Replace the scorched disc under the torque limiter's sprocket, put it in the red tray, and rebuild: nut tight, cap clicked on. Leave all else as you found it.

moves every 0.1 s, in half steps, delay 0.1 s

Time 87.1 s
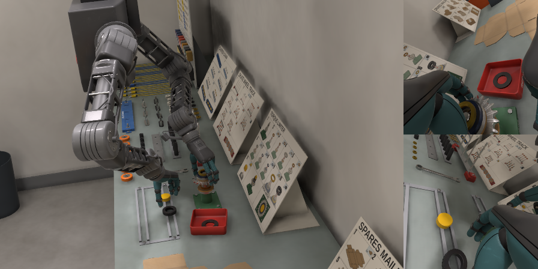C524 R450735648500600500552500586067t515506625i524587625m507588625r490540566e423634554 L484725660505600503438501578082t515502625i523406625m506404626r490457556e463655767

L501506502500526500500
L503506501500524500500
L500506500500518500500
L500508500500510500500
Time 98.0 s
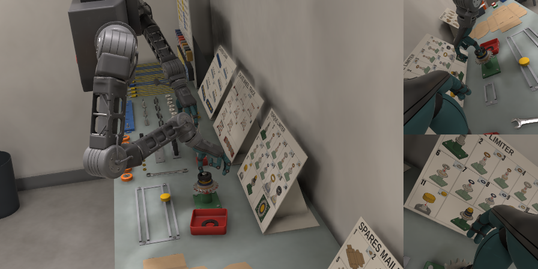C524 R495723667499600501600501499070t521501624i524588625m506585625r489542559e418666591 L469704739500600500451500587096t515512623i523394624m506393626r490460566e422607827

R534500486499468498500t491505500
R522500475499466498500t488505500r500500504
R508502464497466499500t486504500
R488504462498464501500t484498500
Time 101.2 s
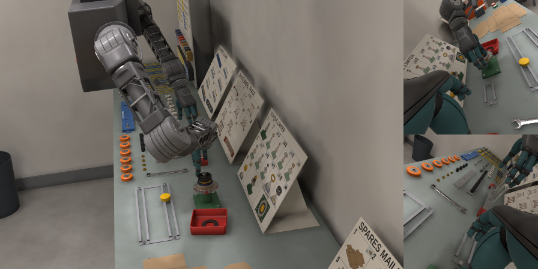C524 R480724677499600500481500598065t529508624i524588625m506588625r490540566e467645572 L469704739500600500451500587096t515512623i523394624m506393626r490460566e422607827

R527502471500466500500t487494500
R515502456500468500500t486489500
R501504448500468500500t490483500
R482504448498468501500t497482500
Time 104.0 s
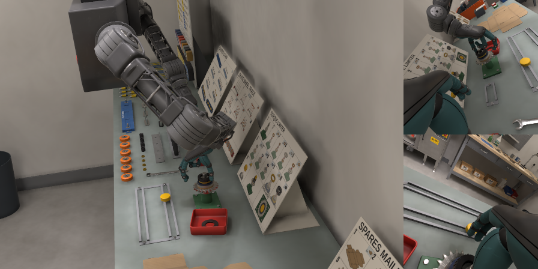C524 R477724659500600500401500516076t520497624i524588625m506588625r490540566e482641581 L469704738500600500451501587096t515512623i523394624m506393626r490460566e422607827

R458502497501484502500t498513500
R464500510500482500500t495512500
R473500524500482500500t493508501
R487500532500482500500t491504501
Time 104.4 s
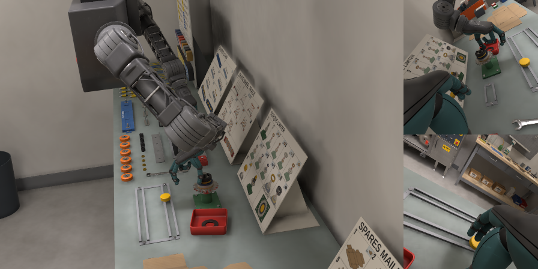C524 R469725658500600500400500505063t524510624i524588625m506588625r490540566e480641580 L469704738500600500451500587096t515512623i523394624m506393626r490460566e422607827

R500500535500482500500t489500500
R517500532500482500500t489496500
R529500524500482500500t491492500
R538500512500482500500t494489500
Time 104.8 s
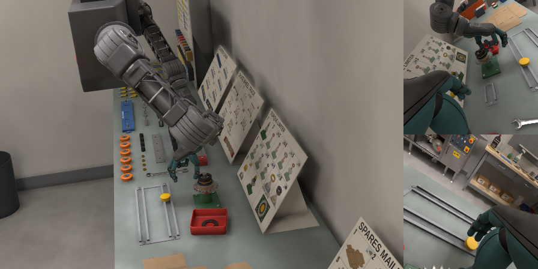C524 R469725664499600500400499493056t514517624i524588625m506588625r490540566e483644587 L469704739500600500451500587096t515512623i523394624m506393626r490460566e422607827

R543500497500482500500t498486500
R542500484500484500500t502486499
R536500471499484498500t506487500
R531500467499486498500t510492500
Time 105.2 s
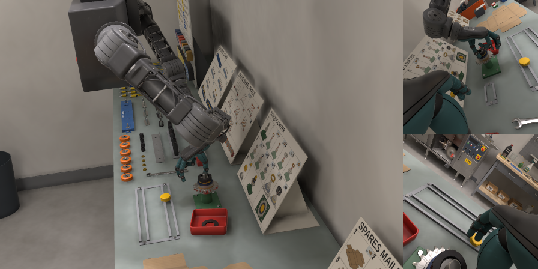C524 R476725664499600501402499481069t504504623i524588625m506588625r490540566e487644591 L469704739500600500451500587096t515512623i523394624m506393626r490460566e422607827

R531500478t513497501
R529500494t512502501
R526500505t507504501
R519500507t500506501
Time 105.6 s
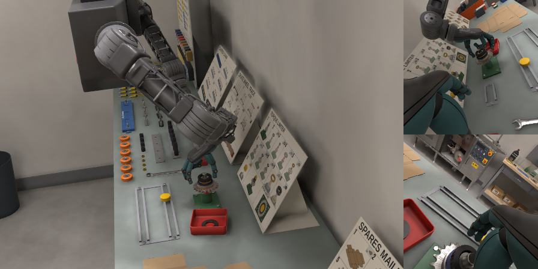C524 R482725660500600500403500476074t517499624i524588625m506588625r490540566e488642591 L469704739500600500451500587096t515512623i523394624m506393626r490460566e422607827

R510500505t498505500
Rt497504500
hold
R500500500
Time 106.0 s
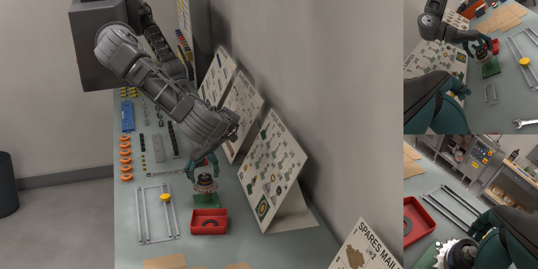C524 R484725661500600500403500476068t515505624i524588625m506588625r490540566e489642592 L469704739500600500451500587096t515512623i523394624m506393626r490460566e422607827

Rt500510500i500491500m500491500
Rt500512500i500488500m500488500
Rt500511500i500488500m500488500
R500498500t500510500i500489500m500489500
Rt500497500i500495500m500495500
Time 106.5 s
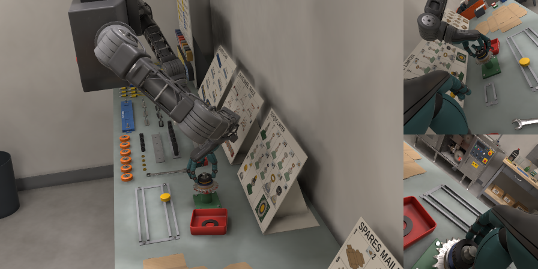C524 R484725661500600500403500476047t515515624i524577626m506577625r490540566e489642592 L469704739500600500451500587096t515512623i523394624m506393626r490460566e422607827

Rt500503499m500498499
Rt502525494i498489497m500490496r500500498
Rt504544486i497480494m500482493r500500497
R502500499500508500500t505550480i497475492m500477491r500500497
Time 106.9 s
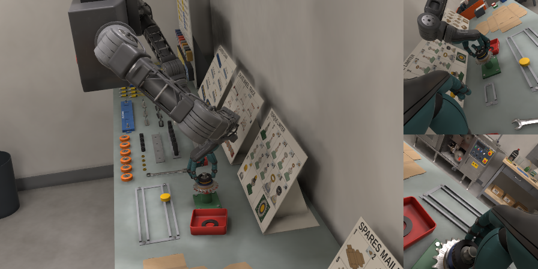C524 R484725661500600500403500476045t515514624i524574626m506574625r490540566e489642592 L469704739500600500451500587096t515512623i523394624m506393626r490460566e422607827

R500498500500528500500r500500497
R500498500500554500500t506550479i497472491m499474490r500500497
R500498500500582500500t507548480i497473492m498475490r500500497e467492443
R500500500500602500500t507545482i497475493m499476491r500500497
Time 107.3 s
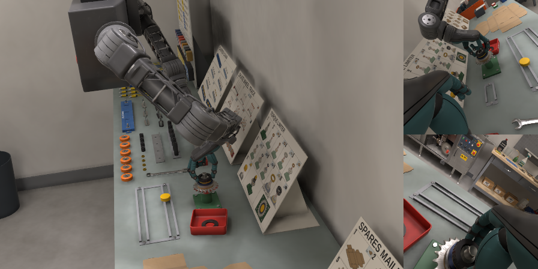C524 R484725661500600500400500495041t514518624i524574625m507573625r490540561e486642588 L469704739500600500451500587096t515512623i523394624m506393626r490460566e422607827

R500500500502610499500t506541486i498478494m500480493r500501497
R500500500502610499500t505536489i498480495m500483494
R501500497502610499500t504532491i498483496m499484495r500501498
R501500497503606501500t504528493i498485497m499486496r500501498
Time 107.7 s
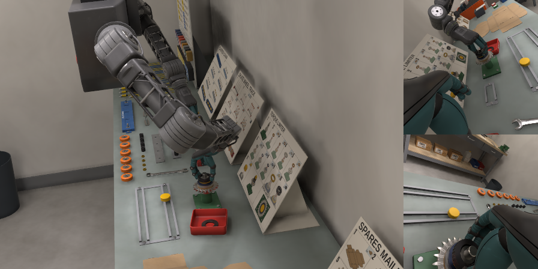C524 R484725662500600500424500565041t514517624i524574625m507573625r490541558e475640574 L469704739500600500451500587096t515512623i523394624m506393626r490460566e422607827

R502500499502596499500t505526494m500487496r500501499e452476452
R502502499500586500500i498486497r500502499
R502502499502582499500t506527494i498485497m499486496
R499502498502580499500t506532492i498483496m499484495
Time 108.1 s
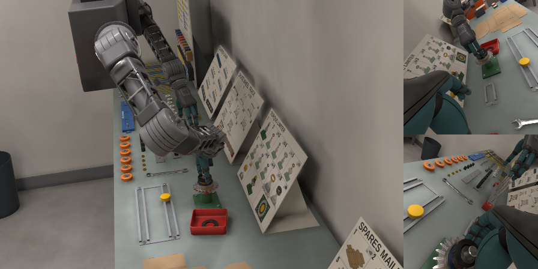C524 R485725662500600500483500598042t514517624i524574626m507573625r490542556e465636563 L469704739500600500451500587096t515512623i523394624m506393626r490460566e422607827

R499502498500578500500t506538488i497480495m499481493
R500502500500580500500t507540487i497479494m499480492
R500502500500588500500t509539487
R502502499499596498500t511538488m499480493
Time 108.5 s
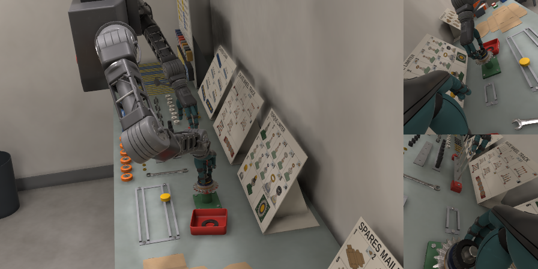C524 R484725662499600500537500593041t511517624i525573625m506573625r490543556e451639560 L469704739500600500451500587096t515512623i523394624m506393626r490460566e422607827

R502502499499606498500t513537488i497482495m499481493
R499500498502596499500t515535490m500483494
R499500498500558500500t518532491i496484496m500485495
R499500498t521529492i496485496m500486495
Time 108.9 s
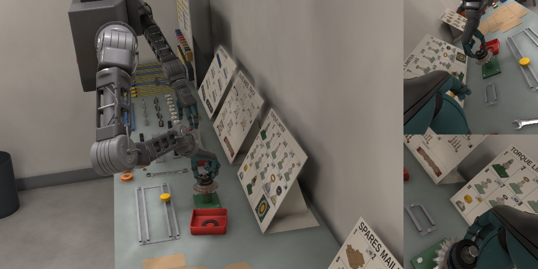C524 R485725661500600501583500556039t506518623i526572625m505572625r490543556e428652568 L469704738500600500451500587096t515512623i523394624m506393626r490460566e422607827

Rt522527494i496486497m499487496
R494500509500504500500t517524495m500493498
hold
Rt516523495m500494498
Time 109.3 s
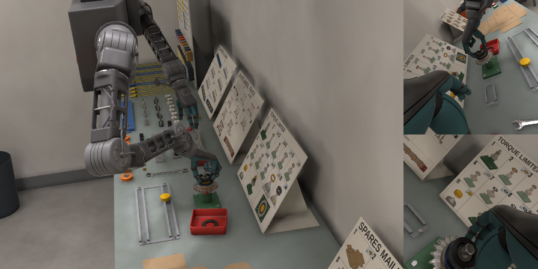C524 R486725660500600500591500542038t511518624i525574626m505569624r490543556e425653570 L469704738500600500451500587096t515512623i523394624m506393626r490460566e422607827

Rt510514498i498490498m500496499
Rt502502500i500498500m500499500
Rt500498500i500502500m500502500
Rt501497500i500504500m500504500
R495502508501500502500t502493500i500508500m500508500r500499502
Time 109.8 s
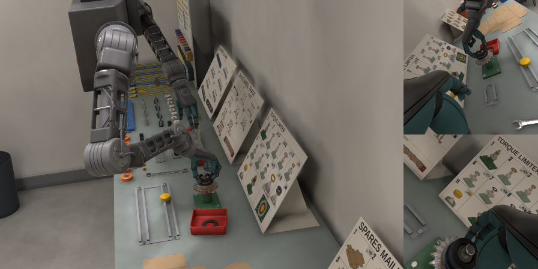C524 R486725660501600500591500541042t509516624i525575626m505570625r490543556e424654570 L469704738500600500451500587096t515512623i523394624m506393626r490460566e422607827

Rt504490500i499510500m501514500r500499505
Rt504494500i499506500m501514500r500499505
Rt503498500m501506500r500499505
R498494501500494500500t502501500r500499505
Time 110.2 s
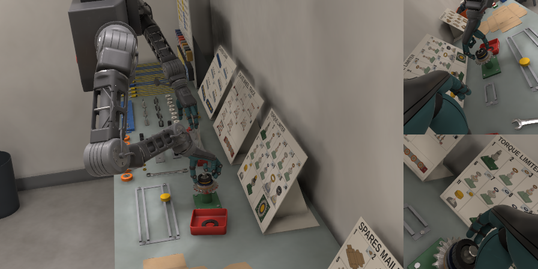C524 R485725661500600500591500541063t513507624i524585626m506585625r490542560e424654571 L469704739500600500451500587096t515512623i523394624m506393626r490460566e422607827

R498480501500478500500t501502500m500498500r500499504
R497464499500458500500r500499503
R493450500500444500500m500499500
R477454505500444500500
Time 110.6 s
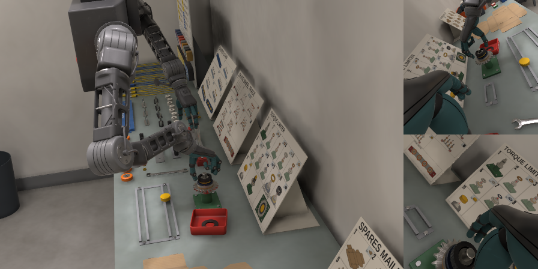C524 R485721661500600500584500554061t515509624i524585626m506585625r490541565e429650566 L469704739500600500451500587096t515512623i523394624m506393626r490460566e422607827

R450474514500458500500
R427496519501474502500
R417510521499486503500
R418516520498492501500
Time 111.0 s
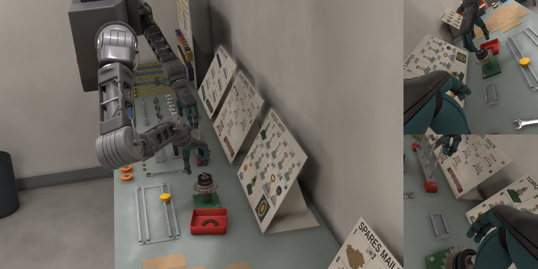C524 R475715664500600501563499577061t515509624i524585626m506585625r490540566e435643560 L469704739500600500451500587096t515512623i523394624m506393626r490460566e422607827

R419524522500492500500
R426534520500492500500
R438546515500492500500
R449554513500490500500
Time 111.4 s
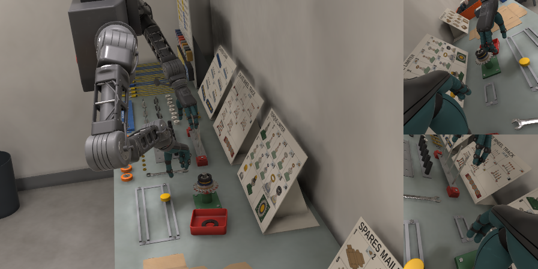C524 R459720668500600500558500581061t515509624i524585626m506585625r490540566e427646562 L469704739500600500451500587096t515512623i523394624m506393626r490460566e422607827

R457560510500490500500
R464558510500492500500
R470546509501494502500
R480530505
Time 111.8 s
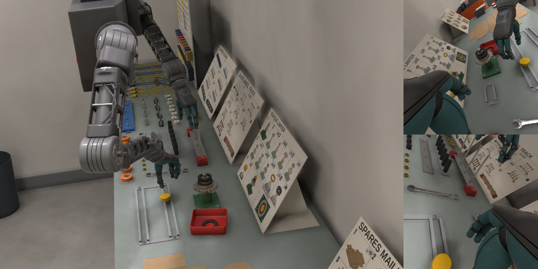C524 R450731670500600500553500585061t515509624i524585626m506585625r490540566e422649566 L469704739500600500451500587096t515512623i523394624m506393626r490460566e422607827

R491514501500498500500
hold
hold
hold
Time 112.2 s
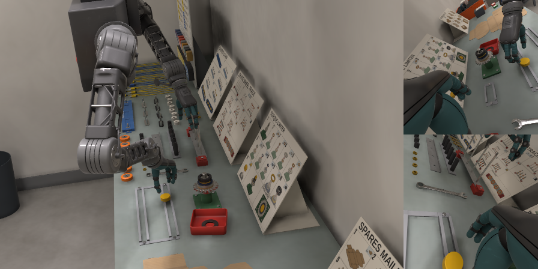C524 R447735671500600500552500586061t515509624i524585626m506585625r490540566e420651568 L469704739500600500451500587096t515512623i523394624m506393626r490460566e422607827

hold
R496512500
R494524501
R494534501
R498536501
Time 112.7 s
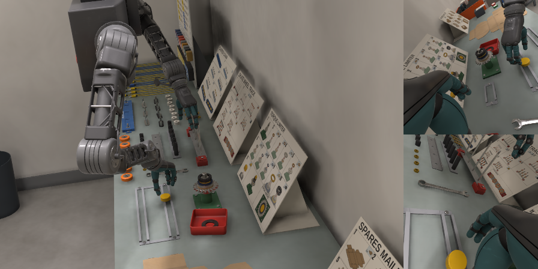C524 R446738671500600500551500586061t515509624i524585626m506585625r490540566e420651569 L469704739500600500451500587096t515512623i523394624m506393626r490460566e422607827

R500534500
R501530502
R500524500
R500518500
